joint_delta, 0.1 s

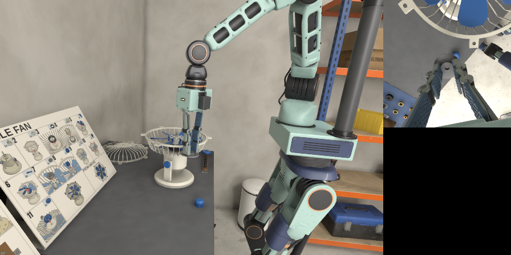R joints -64 33 -40 108 28 49 49, 419 254 201, 0 0 -100, -62 -79 0, 23. Torso joints 426. Base. Camera 369 941 449, 7 -96 -26, -99 -10 7

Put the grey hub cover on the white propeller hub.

R532476463486479546454477 T501 B500500500
